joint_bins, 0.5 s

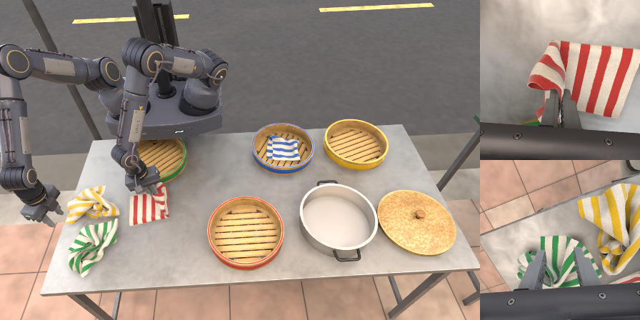R joints 14 45 -4 85 -24 47 -74, 520 -340 880, -1 0 -100, -96 28 1, 36. L joints -46 69 -16 92 -13 41 58, 408 -38 825, -2 18 -98, 16 -97 -18, 3. Torso joints 565. Base. Camera 1113 254 1796, -65 3 -76, 7 100 -2

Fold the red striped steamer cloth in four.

128 128 128 128 128 128 128 84 118 165 128 76 131 168 139 2 128 128 128 128
